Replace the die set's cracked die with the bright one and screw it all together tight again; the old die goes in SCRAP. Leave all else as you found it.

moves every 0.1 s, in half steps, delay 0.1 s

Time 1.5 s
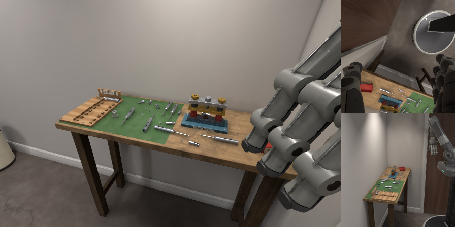C530 R547527284500600500401500488152t500408676i530590678m500590678r470590678e460418308

hold
B504500498
B513500491
B526500482
B538499473
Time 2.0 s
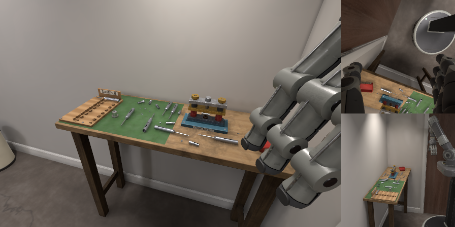C530 R547527287500600500400500492152t500408676i530590678m500590678r470590678e461418313

R500500504 B548498466
B556498462
B561498461
B562498459
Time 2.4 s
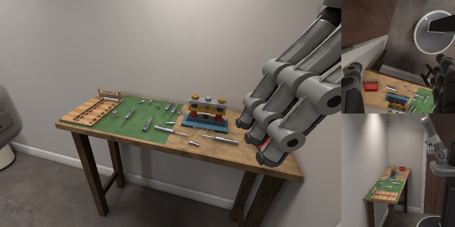C530 R549527297500600500400500503152t500408676i530590678m500590678r470590678e466418332

R500500500 B561498459
B557498461
B550498465
B541499472
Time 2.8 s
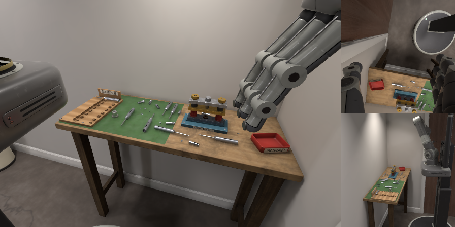C530 R551527305500600500401500515152t500408676i530590678m500590678r470590678e473418351

B530499481
B517499489
R498500498
hold
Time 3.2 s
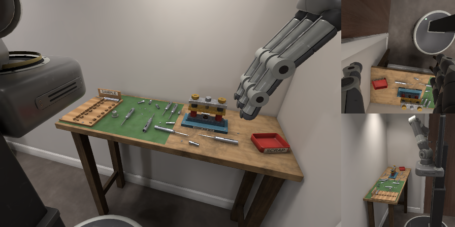C530 R552527308500600500402500518152t500408676i530590678m500590678r470590678e476418357

hold
hold
hold
hold
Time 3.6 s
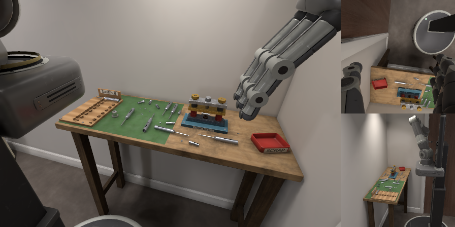C530 R552527308500600500402500518152t500408676i530590678m500590678r470590678e476418357

hold
hold
R501502510500492500500t500502500i500498500m500498500r500498500 B500500500
R501504520500480500500t500510500i500489500m500489500r500489500
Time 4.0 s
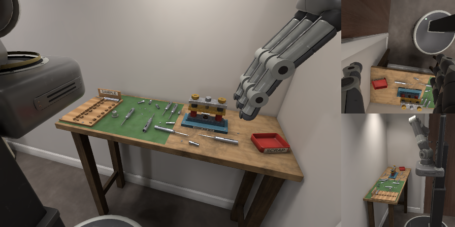C530 R552528309500600500401500513152t500409676i530589678m500589678r470589678e476418357

R500508532500468500500t500512500i500488500m500488500r500488500
R500510542500460500500t500510499i500489499m500489499r500489499
R501510546500454500500t500508499i500490499m500490499r500490499
R501512548500452502500t500507500i500489500m500489500r500489500
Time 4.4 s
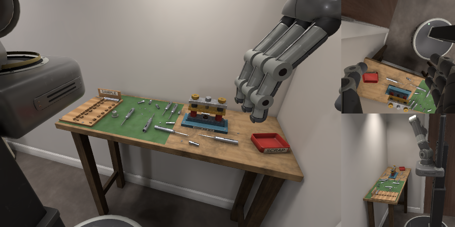C530 R552530318500600500402500481127t500422676i530573678m500573678r470573678e474416357

R501514548500454502500t500506500i500488500m500488500r500488500
R503512548500454500500t500507500i500488500m500488500r500488500
R501512548500454500500t500508500i500488500m500488500r500488500
R501512548500454500500t500508499i500488500m500488500r500488500
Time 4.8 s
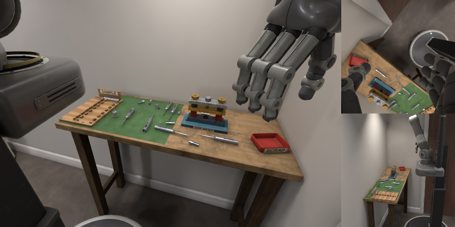C530 R553533329499600499414499448105t500430676i530558678m500558678r470558678e472416358

R501514548500454500500t500509499i500488500m500488500r500488500
R501514548500452502500t500510500i500488500m500488500r500488500
R501512548500452502500t500510500i500488500m500488500r500488500
R501512548500454500500t500511500i500488500m500488500r500488500
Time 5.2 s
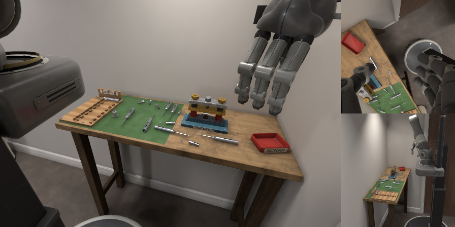C530 R553536340499600499439498421081t500440676i530544678m500544678r470544678e471416359

R501512548500454500500t500511500i500488500m500488500r500488500
R501514546500454500500t500511500i500495500m500495500r500495500
R503514546500454500500t500512500i500495500m500495500r500495500
R503514548500454500500t500512500i500497500m500497500r500497500e502500498
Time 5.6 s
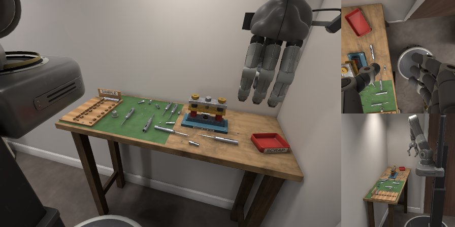C530 R553539350499600498471498404060t500453676i530536678m500536678r470536678e471416360

R501514548500454500500t500512500i500497500m500497500r500497500
R501512546500454500500t500502500
R501514548500452500500t500510498i500493499m500493499r500493499
R501514550500452500500t500502500i500499500m500499500r500499500
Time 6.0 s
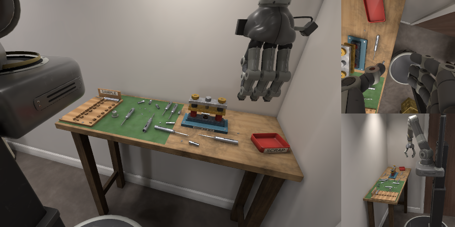C530 R554541359500600497502497400049t500460676i530533678m500533678r470533678e472417361

R501514548500454500500t500512498i500495499m500495499r500495499
R501514546500454498500t500502500i500503500m500503500r500503500
R501516548500454498500
R501516548500454500500t500498501
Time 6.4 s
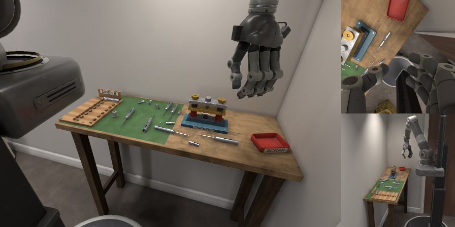C530 R554545370501600497537496407042t500466675i530532678m500532678r470532678e473418363

R501516548500452500500
R501516546500452500500
R501514546500454500500
R501516548502454500500
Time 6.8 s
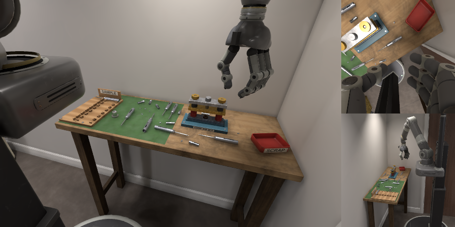C530 R554549382502600497571496430045t500465676i530533678m500533678r470533678e475420365

R501518548502454500500
R501518546500454498500
R501516548500454498500
R501518548500454500500
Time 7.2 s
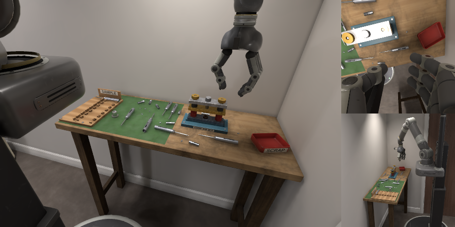C530 R554552391504600498590496456045t500465676i530533678m500533678r470533678e478423367

R501520546500454500500
R503520546500452498500
R501522548502452498500
R501524548502454500500
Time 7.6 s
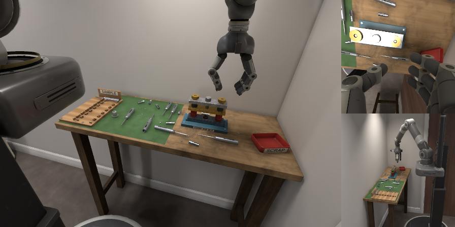C530 R555557403505600500600495495045t500465676i530533678m500533678r470533678e481427369

R500528544500456500500
R500530542500458498500
R500530532502470498500
R501526520502482500500
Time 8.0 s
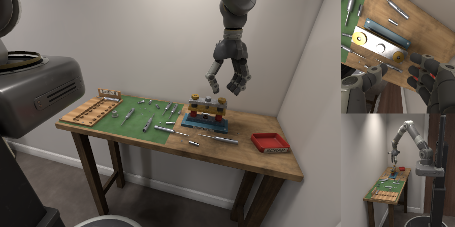C530 R555564411505600501597495522045t500465676i530533678m500533678r470533678e485432372

R500516506
R500504502500498500500
hold
hold
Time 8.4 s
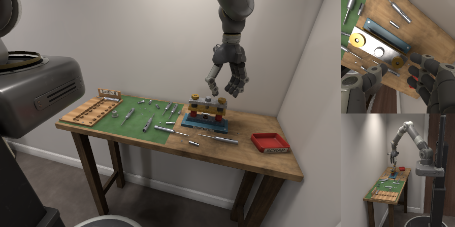C530 R555565412505600501597495524045t500465676i530533678m500533678r470533678e486433372

R500514502
R500528502502500500500e514514499
R500532502e516516499
R500526500t500504500i500497500m500497500r500497500e512512501
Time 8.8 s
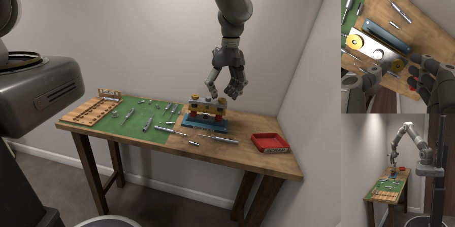C530 R555570412505600502597495524045t500465676i530533678m500533678r470533678e488436373

R500516498t500512500i500489500m500489500r500489500
R500508500t500512500
R500502500t500512500i500489500m500489500r500489500
Rt500502499i500501500m500501500r500501500
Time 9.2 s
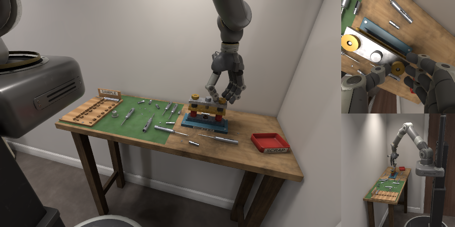C530 R555572412505600502597495524028t500474676i530523678m500525678r470523678e489437373

Rt500511496i500498499m500496498r500498499
Rt500520491i500494497m500490496r500494497
Rt500524489i500490496m500487495r500490496
Rm500487496
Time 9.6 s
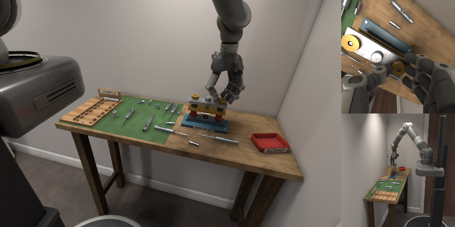C530 R554573412505600502597495524025t500478674i530516675m500526678r470516675e489437373

R504500500500494498500t500523490i500493498m500483495r500493498
R506498500500460498500m500482495
R506498500500426500500t500521492i500497500m500481495r500497500
R508500502500410500500m500480494
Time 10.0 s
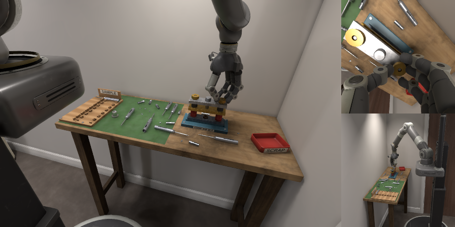C530 R554572412504600503586495550024t500479674i530511673m500527678r470511673e491436369

R508500502500408500500t500521492i500499500r500499500
R508500504500406500500t500522491m500480494
R508500504500412500500t500517494m500485496
R506500506502446500500t500506498m500495499
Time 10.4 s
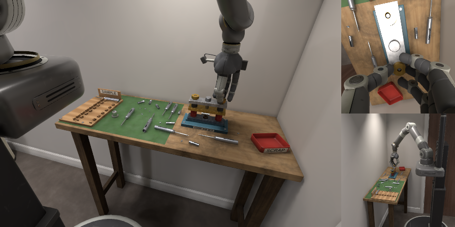C530 R554572411501600504536495593024t500479675i530510674m500526678r470510674e496438362

R506502508502480498500t500499500i500501500m500501500r500501500
Rt500498499i500503500m500502499r500503500
Rt500498499i500504500m500504500r500504500
Rt500498499i500505500m500505500r500505500
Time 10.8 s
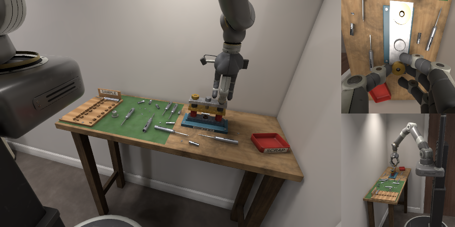C530 R555572412502600505527495596031t500473675i530512674m500528678r470513674e497438361

R502500502t500495500i500513503m500505500r500513503
Rt500494500i500514503m500501500r500514503
Rt500494501i500512503r500512503
Rt500497501i500507502r500507502
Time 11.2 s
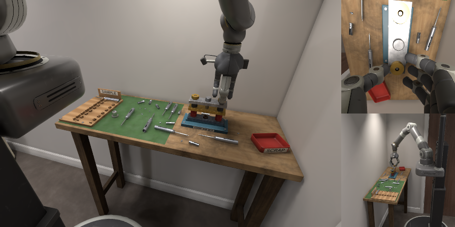C530 R555572412502600505527494596040t500468675i530526676m500531678r470526676e497438361

hold
Rt500501500i500502501r500502501
hold
R500498500
R500494500
Ri500501500
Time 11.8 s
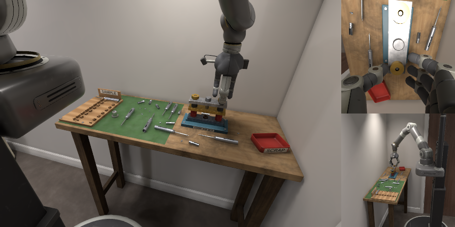C530 R555572412502600505527494596040t500467676i530529678m500531678r470529678e497438361

hold
hold
R506500508
R517498515
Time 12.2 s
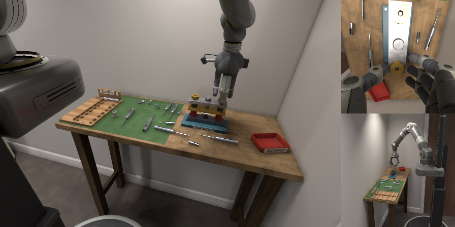C530 R556572412502600505527494596040t500467676i530530678m500531678r470529678e497438361

R531500520
R542500526
R531500544
R505502558t500505499
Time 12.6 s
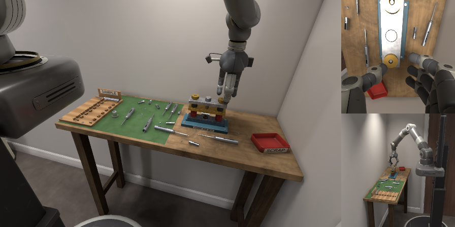C530 R563571416502600505527495596043t500464676i530530678m500531678r470529678e500444364

R473502552
R448504537t500505500
R436502506
R448500473t500499501
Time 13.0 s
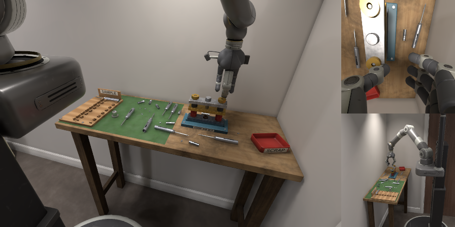C530 R555571425502600505527495596036t500471675i530530678m500531678r470529678e496442368

R477500453t500497501
R503500446t500495501
R533500454t500492501
R558502469t500491501
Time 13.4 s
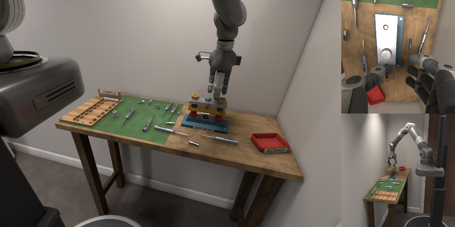C530 R552571417502600505527494596035t500473675i530530678m500531678r470529678e495438363

R562506499t500493501e530536494
R546510527
R515502551t500499501
R489500559
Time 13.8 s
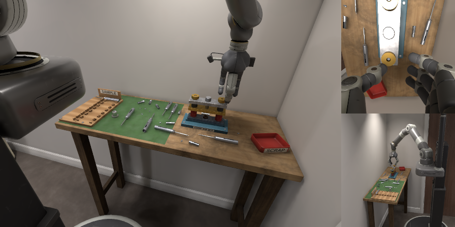C530 R564571419502600505527495596046t500462676i530530678m500531678r470529678e500444365

R461502546t500504500
R435506528t500505500
R424506496t500502500
R454502461t500498501
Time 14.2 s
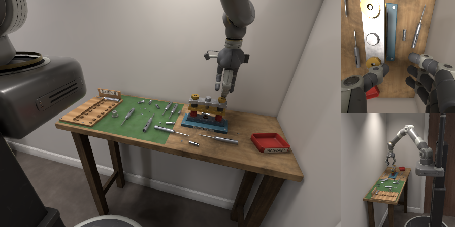C530 R555571425502600505526495596037t500470675i530530678m500531678r470529678e496441368

R495500444t500498501
R521500449500502502500
R546502465t500496501
R563504486t500496501
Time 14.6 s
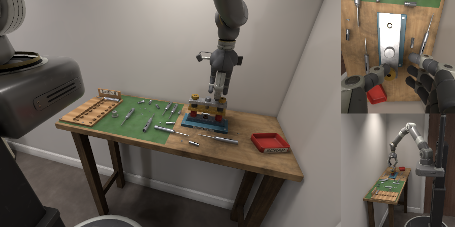C530 R555570415502600505528495596040t500467676i530530678m500531678r470529678e496438362

R555508517
R533506544
R499502556t500502499
R473502556t500504499
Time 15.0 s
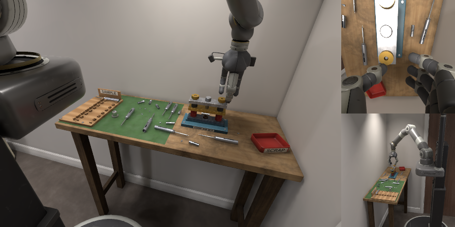C530 R564570420502600504527495596043t500464677i530530678m500531678r470529678e500445366

R446504537t500504499
R425504512t500503500
R447502475
R477500449t500498501
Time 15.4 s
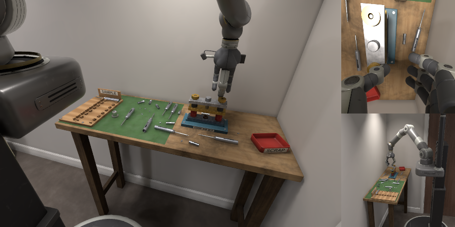C530 R553571424502600505527495596037t500470675i530530678m500531678r470529678e495440367

R509500447t500498500
R531502452t500494501
R532502468t500493501
R519506487
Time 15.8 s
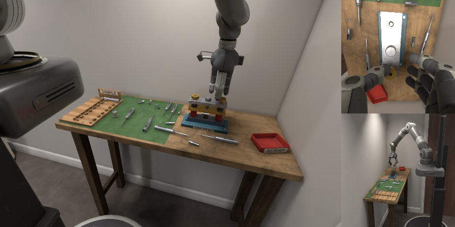C530 R555570414502600505528495596038t500469675i530530678m500531678r470529678e496438362

Rt500496501
Rt500497501
R504502504t500499501
R524502507
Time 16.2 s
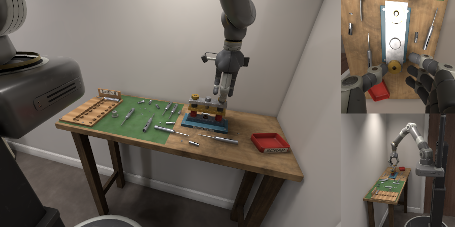C530 R556571414502600505528495596042t500465676i530530678m500531678r470529678e497438362

R541502514t500501501
R538500532t500503500
R521500549t500505499
R491500555t500507499
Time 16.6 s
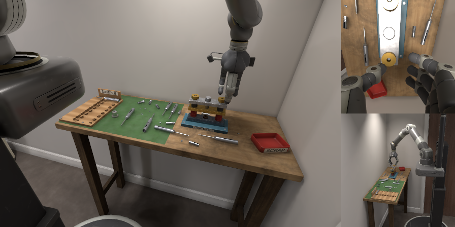C530 R564571419502600505527495596045t500462677i530530678m500531678r470529678e500444365

R463502550t500508499
R441504527t500506499e484482505
R436502498t500501500
R460498464t500499500
